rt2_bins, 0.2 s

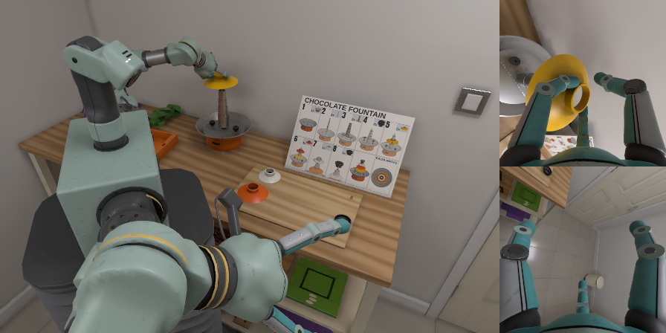R 258 -404 447, 80 19 -57, 46 -81 36, 142, tips 0 -82 147, 71 41 147, -71 41 147. L 398 658 330, 54 61 -58, 11 63 77, 49, tips 0 28 147, 13 -7 147, -47 -26 148. Camera 103 -636 820, 26 76 -59, 95 -32 0

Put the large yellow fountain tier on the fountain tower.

0 128 128 128 128 128 128 0 128 128 128 128 128 128 128 128 128 129 127 111 129 132 128 195 128 128 128 128 128 128 128 128 128
